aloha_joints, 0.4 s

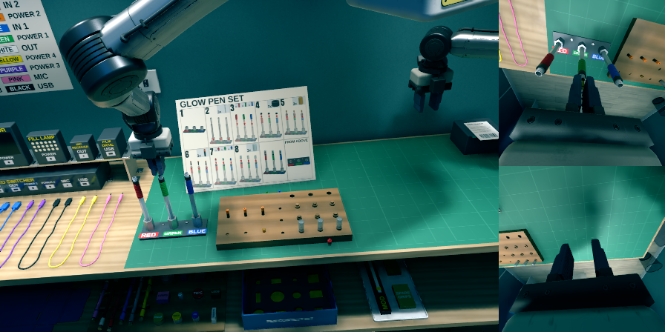R joints -25 32 -19 125 18 -89 55, 210 -260 249, 0 0 -100, -39 -92 0, 32. L joints 33 60 -72 80 67 -55 -5, 415 468 216, 0 0 -100, -47 -89 0, 7. Torso joints 704. Base. Camera -465 608 770, 75 -34 -56, -47 -88 -9
[0.583, 1.041, -1.254, 1.393, 1.162, -0.953, -0.082, 0.07, -0.443, 0.551, -0.325, 2.182, 0.316, -1.557, 0.952, 0.34, 0.704, 0.000, 0.000, 0.000]

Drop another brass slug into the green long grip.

[0.577, 1.025, -1.255, 1.366, 1.161, -0.942, -0.091, 0.05, -0.443, 0.551, -0.325, 2.182, 0.316, -1.557, 0.952, 0.34, 0.704, 0.000, 0.000, 0.000]
